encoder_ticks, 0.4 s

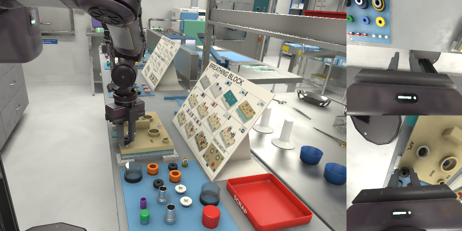R joints 92 36 -119 116 -64 -10 -131, 370 -134 928, 0 0 -100, 88 47 0, 27. L joints 120 85 -128 118 -81 -2 -58, 368 389 1021, 0 0 -100, 0 -100 0, 27. Torso joints 837. Base. Camera 297 -837 1321, 27 87 -40, 96 -28 6
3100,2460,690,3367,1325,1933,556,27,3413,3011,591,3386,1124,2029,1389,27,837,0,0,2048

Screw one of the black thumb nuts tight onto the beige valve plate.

3128,2441,648,3367,1357,1945,190,0,3413,3011,591,3386,1124,2029,1389,27,837,0,0,2048
